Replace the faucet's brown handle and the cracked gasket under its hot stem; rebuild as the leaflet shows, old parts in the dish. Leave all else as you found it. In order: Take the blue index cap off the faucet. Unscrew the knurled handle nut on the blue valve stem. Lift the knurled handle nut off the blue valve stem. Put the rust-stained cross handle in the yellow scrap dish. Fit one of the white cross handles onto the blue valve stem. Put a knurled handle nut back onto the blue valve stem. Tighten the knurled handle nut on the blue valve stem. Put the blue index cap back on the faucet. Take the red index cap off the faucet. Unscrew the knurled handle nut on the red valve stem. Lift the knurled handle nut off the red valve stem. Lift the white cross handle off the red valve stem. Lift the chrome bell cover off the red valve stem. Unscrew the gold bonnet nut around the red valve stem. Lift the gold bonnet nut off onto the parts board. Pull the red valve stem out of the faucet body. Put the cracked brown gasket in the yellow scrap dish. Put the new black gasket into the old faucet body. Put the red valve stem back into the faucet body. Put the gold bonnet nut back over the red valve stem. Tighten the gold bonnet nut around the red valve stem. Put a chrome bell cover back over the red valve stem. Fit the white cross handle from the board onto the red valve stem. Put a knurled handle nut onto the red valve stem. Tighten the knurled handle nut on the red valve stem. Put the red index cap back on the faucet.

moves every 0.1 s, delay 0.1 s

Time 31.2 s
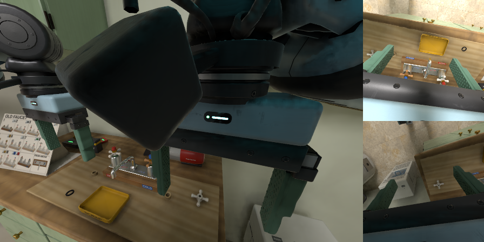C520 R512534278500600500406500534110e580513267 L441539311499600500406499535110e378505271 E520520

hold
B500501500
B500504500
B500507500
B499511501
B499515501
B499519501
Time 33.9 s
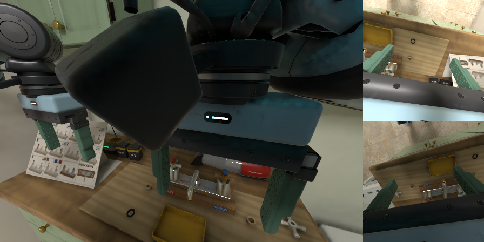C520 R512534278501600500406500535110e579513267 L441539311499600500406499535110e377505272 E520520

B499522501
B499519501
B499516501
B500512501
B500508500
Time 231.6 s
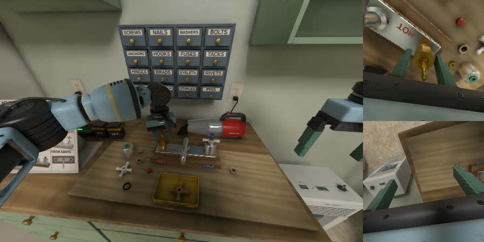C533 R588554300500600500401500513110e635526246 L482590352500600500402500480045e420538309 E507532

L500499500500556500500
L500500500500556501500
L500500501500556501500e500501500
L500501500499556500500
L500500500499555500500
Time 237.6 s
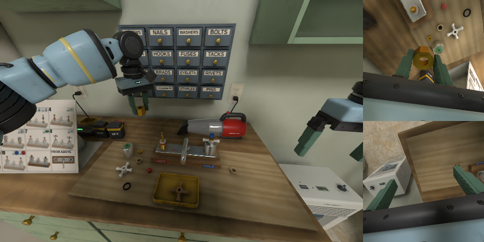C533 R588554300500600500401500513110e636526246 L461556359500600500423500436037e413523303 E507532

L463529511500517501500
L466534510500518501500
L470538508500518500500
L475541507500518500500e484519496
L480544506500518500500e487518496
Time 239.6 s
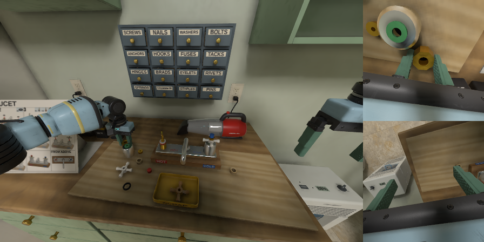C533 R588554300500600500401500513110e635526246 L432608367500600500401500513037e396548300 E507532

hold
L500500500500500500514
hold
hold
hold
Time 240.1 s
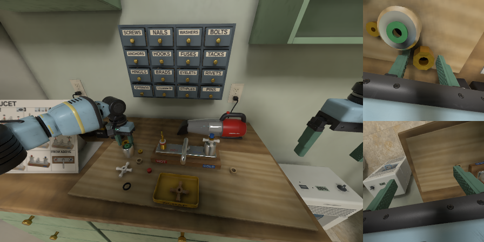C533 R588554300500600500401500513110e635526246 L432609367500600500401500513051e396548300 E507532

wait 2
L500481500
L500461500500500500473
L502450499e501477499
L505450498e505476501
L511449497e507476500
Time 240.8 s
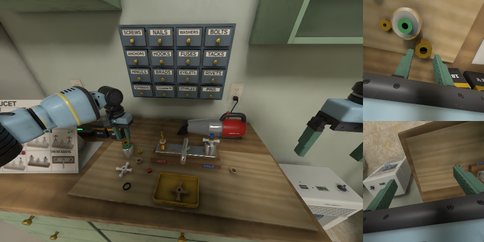C533 R588554300500600500401500513110e635526246 L433595367500600500401500513032e396542300 E507532

L516451496
L523455493
L530460491
L536466490
L541473489
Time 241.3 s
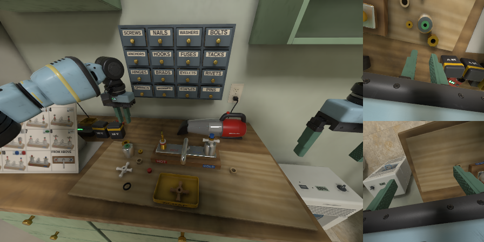C533 R588554300500600500401500513110e636526247 L443570364500600500401500513024e402531301 E507532

L546482487e522487506
L548490486e524490505
L549501486e524496507
L547513487500500500500e523502508
L541522489
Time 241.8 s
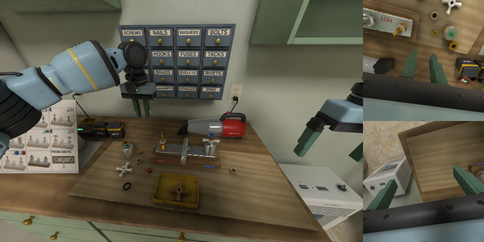C533 R588554300500600499401500513110e635527247 L467562357500600500401500513024e415526305 E507532

L532532491
L519533494
L509526497
L502515500
L500505500
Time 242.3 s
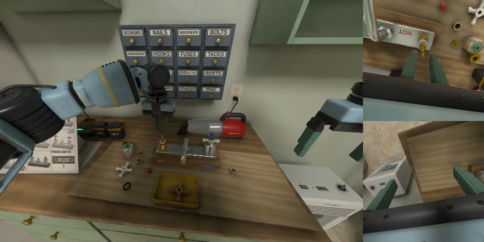C533 R588554300500600500401500513110e635526246 L482575353500600500401500513024e421532308 E507532

L500500500
hold
L500502500
L500510500
L500519500
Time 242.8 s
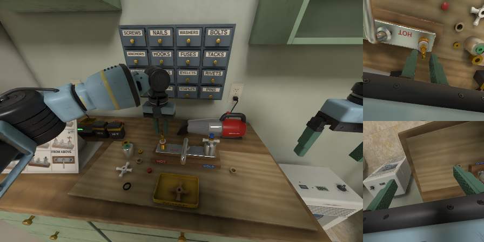C533 R588554300500600500401500513110e635526247 L482578353500600500401500513024e421533308 E507532

L500518500
L500512500
hold
L500502499
hold
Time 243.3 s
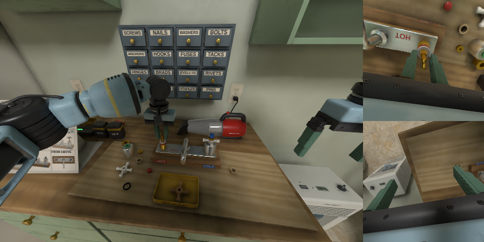C533 R588554300500600500401500513110e635526246 L482585352500600500401500513024e420537309 E507532

L500500500500500500476
hold
hold
hold
hold
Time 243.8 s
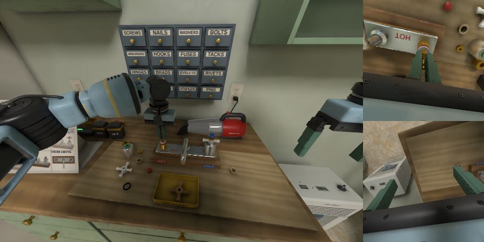C533 R588554300500600500401500513110e635526246 L482585352500600500401500513008e420537309 E507532

hold
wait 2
L500484500e502490499
L499468500e502482497
L492458497e496477494
L482460493
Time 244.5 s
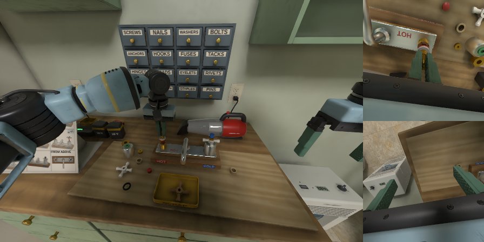C533 R588554300500600500401500513110e635526246 L482578352500600500401500513008e421532308 E507532

L468475490
L458496487
L457518487
L464533489
L474543492e472520490
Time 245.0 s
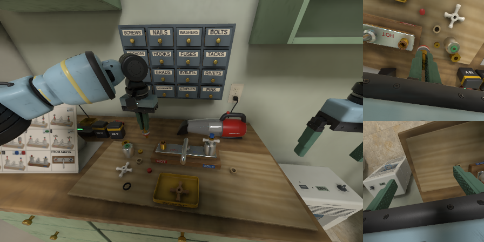C533 R588554300500600500401500513110e636526246 L465570347500600501401500513008e405530302 E507532

L483545494e479520492
L491540496e487516495
L496530499
L499514500
hold
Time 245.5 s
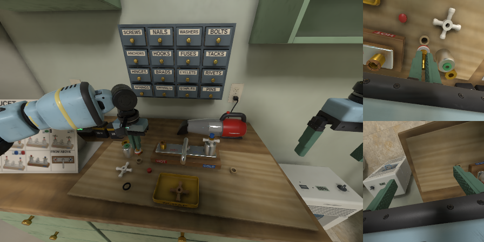C533 R588554300500600500401500513110e636526246 L457591344500600500401500513008e395539299 E507532

L500500500
hold
L500501499
L500504496
L499506492
L499505494
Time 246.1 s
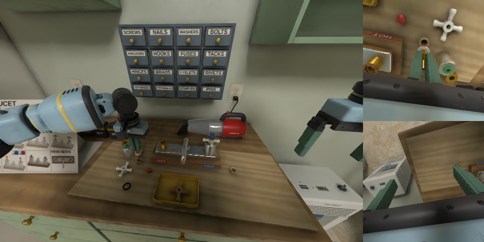C533 R588554300500600500401500513110e635526246 L457593343500600500401500513008e395540299 E507532

hold
hold
hold
L500501500
L500503500
L500505500
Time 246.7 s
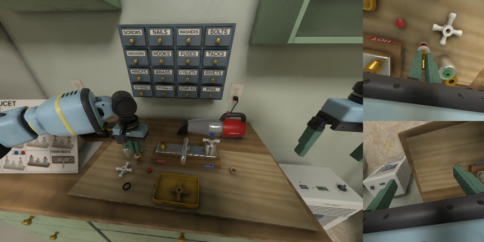C533 R588554300500600500401500513110e635526246 L456595342500600500401500513008e394541298 E507532

L500506500
L500506500
L500505500
L500505500
L500505500
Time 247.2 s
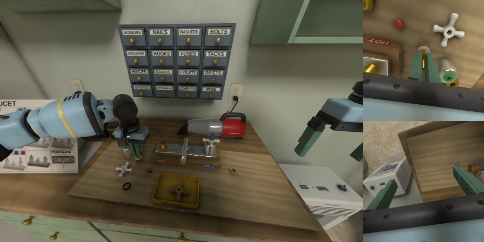C533 R588554300500600500401500513110e635526246 L456598342500600500401500513008e394542298 E507532

L500504500
hold
hold
L500501500500500500516
hold
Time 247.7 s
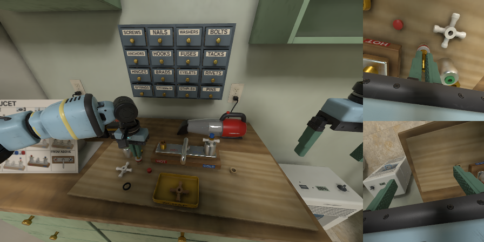C533 R588554300500600500401500513110e635526246 L456599342500600500401500513008e394543298 E507532

hold
hold
hold
hold
L500492500
L501481500500500500517
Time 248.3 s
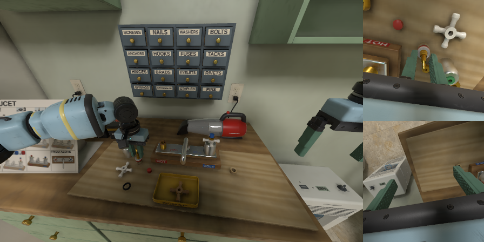C533 R588554300500600500401500513110e635526246 L456599342500600500401500513024e394543298 E507532

L507466502
L515457506e516479507
L529460512e529479513
L541473517e540484517
L547492519e547493519
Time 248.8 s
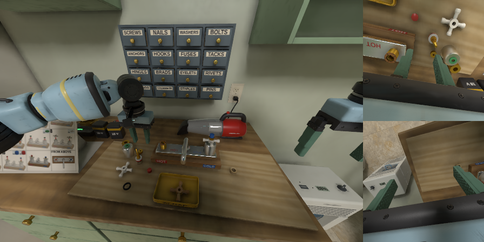C533 R588554300500600500401500513110e636526247 L465581346500600500401500513041e401536302 E507532

L545509519e546501517
L532521513
L517524507
L505516503
L501506501
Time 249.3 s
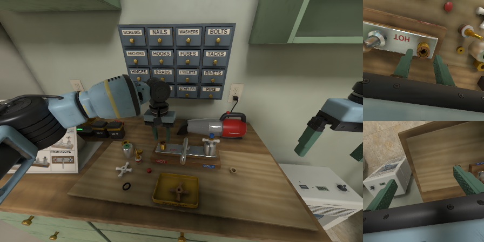C533 R588554300500600500401500513110e635526246 L482587352500600500401500513041e420536309 E507532

hold
hold
L500504500
L499507500
L499508500
L500506500
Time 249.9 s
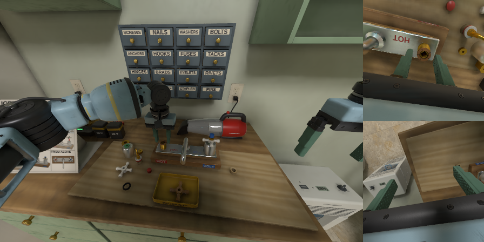C533 R588554300500600500401500513110e635526246 L482590352500600500401500513041e420538309 E507532

L500504500
hold
hold
L500500500500501500484
hold
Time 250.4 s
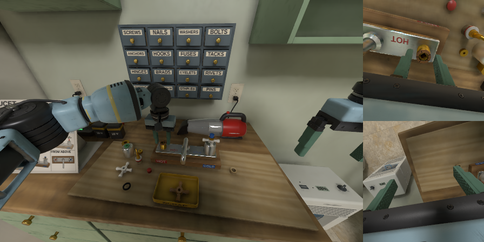C533 R588554300500600500401500513110e635526246 L482591352500600500401500513041e420539309 E507532

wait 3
L500500500500500500497
hold
hold
L500498500
L500495499500501500500
L501492496500507500500
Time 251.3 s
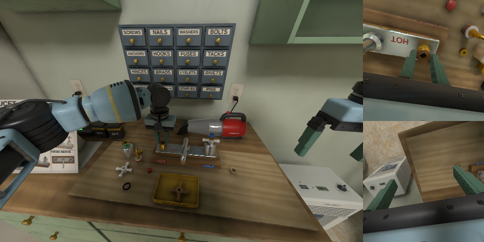C533 R588554300500600500401500513110e635526246 L482591352500600500401500514027e420539309 E507532

L502491491500515500500
L502492483500518500500
L503495477500518500500
L504498474500518500500e491496497
L504500472500519500500
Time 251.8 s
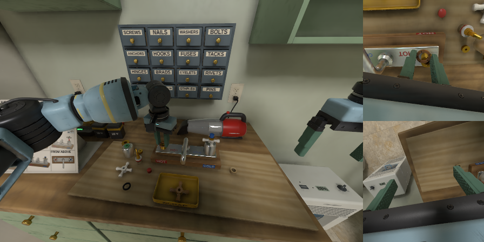C533 R588554300500600500401500513110e635526246 L484587344500600500409500541027e417538308 E507532

L504502471499519500500
L504504471499518500500
L504506472499518500500
L504507472499518500500
L504509473500518500500
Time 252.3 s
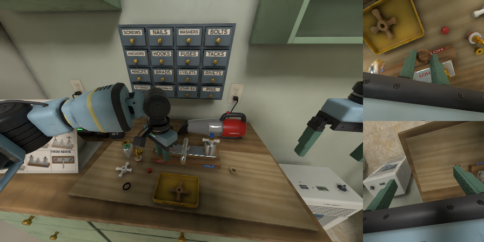C533 R588554300500600500401500513110e635526246 L486589329500600500428500570027e413538307 E507532

L504511473500518500500e497502499
L504515475499519500500
L504517478499519500500
L503519483500518500500
L502517489500518500500
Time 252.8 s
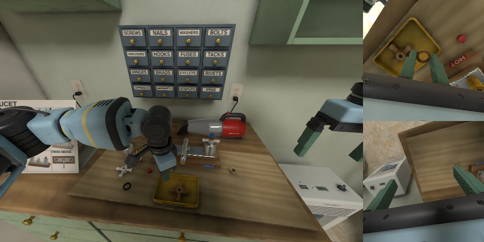C533 R588554300500600500401500513110e635526247 L488597315500600500457500590027e412541307 E507532

L500515494500518500500
L500512498500517500500
L500507499500511500500
hold
hold
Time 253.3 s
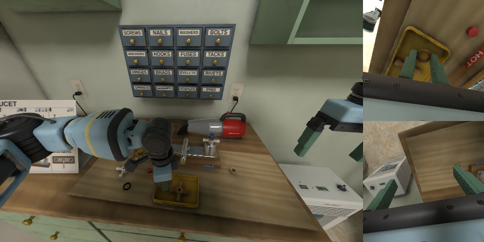C533 R588554300500600500401500513110e635526246 L488603313500600500482500598027e412546307 E507532

L500503501
L500507501
L500512500
L500515500
L500513500
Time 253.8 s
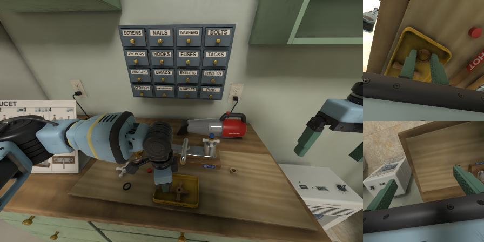C533 R588554300500600500401500513110e635526246 L488607313500600500482500598027e412547307 E507532

L500508500
hold
hold
L500501500500500500506
hold
hold
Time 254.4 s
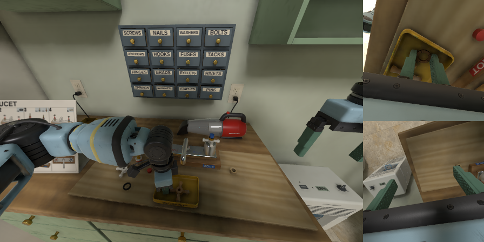C533 R588554300500600500401500513110e635527247 L488609313500600500482500598033e412549307 E507532

hold
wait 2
L500484500e501488500
L500468500500499500508e501480500
L499460500500492500500e500478499
L496462500499485500500e497479497
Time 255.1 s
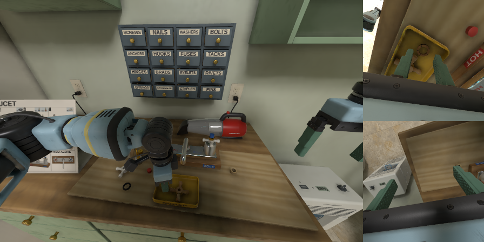C533 R588554300500600500401500513110e635526246 L488600313500600500480500598041e412544307 E507532

L492462501500482500500
L487464501500482500500
L480469500500482500500
L473474501500481500500
L467484501499481500500
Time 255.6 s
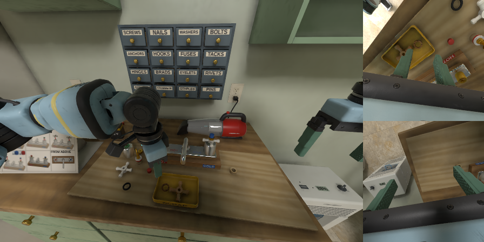C533 R588554300500600500401500513110e635526246 L481582313501600501449500586041e406534304 E507532

L464493502499482500500
L464505502500482501500
L465514501500481501500e472506482
L470522501500482500500e475509483
L474528501500482500500e476513484
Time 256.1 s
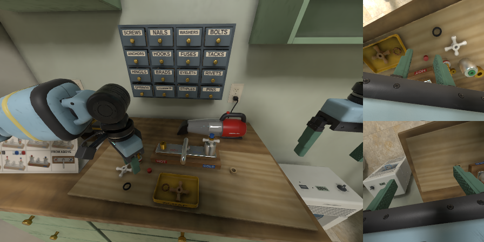C533 R588554300500600500401500513110e635527246 L462583314500600500422500563041e390535295 E507532

L479533501500482500500e483516488
L484533502500481500500e488515491
L489534501500481500500e492515494
L493532500500482500500e494514496
L496526500501482500500e497510498
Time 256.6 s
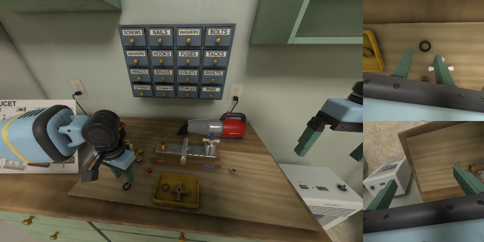C533 R588554300500600500401500513110e635526246 L453600315500600500405500532041e381543289 E507532

L499519500501483500500
L500510500500490500500
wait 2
L500500500500500500500
hold
L500504499
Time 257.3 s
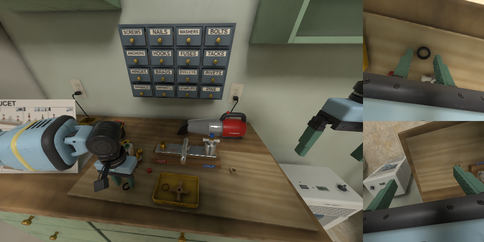C533 R588554300500600500401500513110e635526246 L452607315500600500401500513041e381546289 E507532

L500508499
L500506499
hold
L500500500
hold
hold
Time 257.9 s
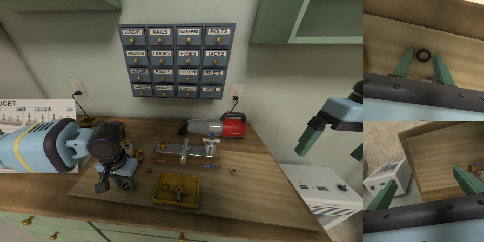C533 R588554300500600500401500513110e635526246 L452609314500600500401500513041e381547289 E507532

L500502500
L500505500
L500506500
L500505500
L500500500
hold
